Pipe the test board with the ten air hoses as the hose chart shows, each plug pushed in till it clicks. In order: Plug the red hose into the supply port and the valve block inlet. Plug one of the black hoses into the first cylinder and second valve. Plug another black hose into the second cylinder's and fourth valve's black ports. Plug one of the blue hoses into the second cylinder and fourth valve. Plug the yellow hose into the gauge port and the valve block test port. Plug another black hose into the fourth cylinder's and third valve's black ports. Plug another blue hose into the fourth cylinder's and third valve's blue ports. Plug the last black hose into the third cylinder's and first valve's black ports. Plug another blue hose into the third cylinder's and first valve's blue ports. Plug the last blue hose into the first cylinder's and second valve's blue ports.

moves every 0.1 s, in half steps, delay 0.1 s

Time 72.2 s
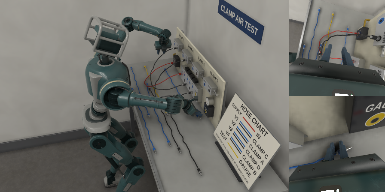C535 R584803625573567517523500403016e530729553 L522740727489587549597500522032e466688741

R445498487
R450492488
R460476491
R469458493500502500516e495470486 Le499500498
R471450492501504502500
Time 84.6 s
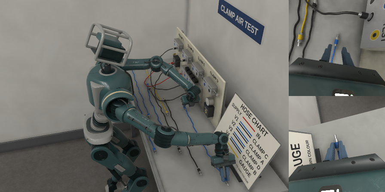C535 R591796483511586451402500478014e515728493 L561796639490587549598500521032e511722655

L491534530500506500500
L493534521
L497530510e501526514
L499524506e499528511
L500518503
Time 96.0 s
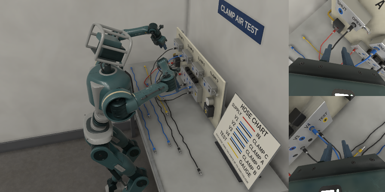C535 R549772654549585481463501407032e526717589 L527737743536586537573499432032e437711736

R474500480501536502500 L457500556500464500500
R472500481501536502500 L456498554501464502500
R472502481498536501500e492496509 L458502553501464502500
R472504481498534501500e491490512 L459512552500466500500
R475510481500532500500e493486508 L460532549500468500500
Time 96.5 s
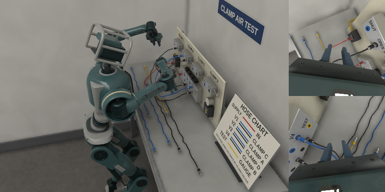C535 R541773648539586466434501425032e524718592 L515738758521586546592499461032e433714736

R478522484500530500500e493494508 L464560545498470501500
R479528486501528502500e498508507 L468580540501474502500
R479532486501526502500e502522503 L468590540501474502500
R479534486500526500500 L468590537500474500500
R479534486500526500500 L468590537500476500500
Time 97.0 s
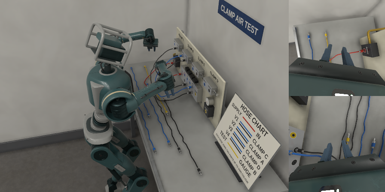C535 R535780644528586458416501446032e523718593 L505757770507586550599500487032e428720737

R480534488501526502500 L467592539500476500500
R480534488501526502500 L468592537500474500500
R477532487498526501500 L470592536500474500500
R477532487498526501500 L470590536500476500500
R481528489500522500500 L472578532500480500500
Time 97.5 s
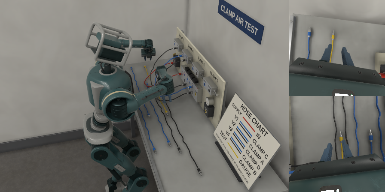C535 R529789641516586452405500469032e523725594 L496783781494587550599500512032e427724737

R488522491500516500500 L480558523500484500500
R492514496501510502500 L490534513500490500500
L496512505
hold
hold
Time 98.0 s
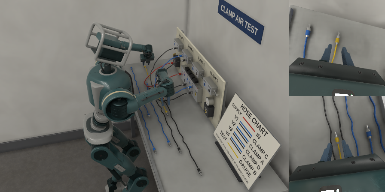C535 R527793639510587451402500479032e524729593 L492794785489587549598500522032e430725737

L500500500
R499500498500500500492
R502504496498500507500 L498506507
R504510492497500515500 L497514515500502500500
R504516489496502524500 L496520521
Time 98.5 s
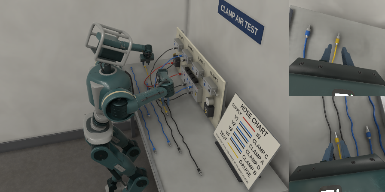C535 R527794639507586450402496479024e524729593 L492795786489587549598500522032e430725737

R506520488495502529500 L496522524500502500500
R506520488494500528500 L496524524500504500500
R504520489494500522500 L496526521
R501524492497500512500 L498526514
R501524494499500506500 L501526507
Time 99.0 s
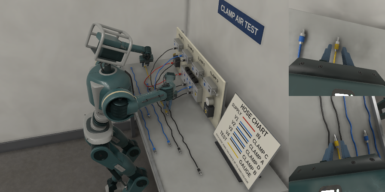C535 R528799635487583446406473481024e523736593 L491801792490587549598500520032e433726737

R500522497 L500522503
R502518499 L500516503
L498510501
hold
R500502500
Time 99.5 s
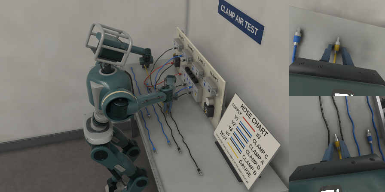C535 R528803635486583446406471481024e522739593 L491805793490586549598500520032e435726737

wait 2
R506500498 L498502501
R512500499500500497500 L498500504
R509502498503500485500
R500504500505500471500
R497506500507500464500
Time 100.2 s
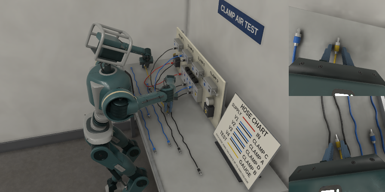C535 R530804634493585447404480481024e523738592 L491805794490587549598500520032e435726737

R499506498507500467500
R499502498504500479500
R500500500
hold
hold
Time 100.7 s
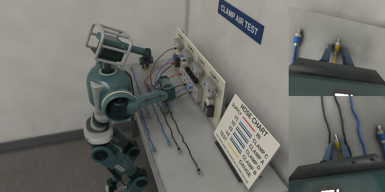C535 R530804634510587451402500480024e525734590 L491805794490586549598500520032e435726737

R498500501500500500476 L500500500500500500468
hold
R500500500
hold
hold
